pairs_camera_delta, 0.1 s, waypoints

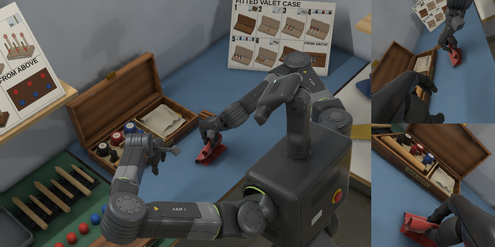R 85 72 1984, 5 72 69, -73 -45 51, 0, tips 14 34 125, 24 47 125, 6 48 125, -10 43 56, -22 42 51. L -88 132 1768, 5 72 69, -19 68 -70, 43, tips 15 -18 124, 24 -76 125, 6 -76 125, -10 -40 66, -21 -40 59. Base. Camera 1496, -5 -72 -69

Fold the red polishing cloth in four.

R: position x=-11 y=-34 z=-19 thumb thumb_x=+4 thumb_y=+32 thumb_z=-14 index index_x=-5 index_y=-13 index_z=-6 middle middle_x=-2 middle_y=-13 middle_z=-8 ring ring_x=+0 ring_y=+0 ring_z=+0 little little_x=+0 little_y=+0 little_z=+1 | L: position x=+0 y=+0 z=+0 rotation rx=-0.2 ry=+0.3 rz=+0.5 grip=+1 thumb thumb_x=+0 thumb_y=+0 thumb_z=-1 index index_x=-1 index_y=+0 index_z=-1 middle middle_x=+0 middle_y=+0 middle_z=+0 ring ring_x=+0 ring_y=+0 ring_z=+0 little little_x=-1 little_y=+0 little_z=-1 | base forward=+0 left=+0 turn_left=+0.0
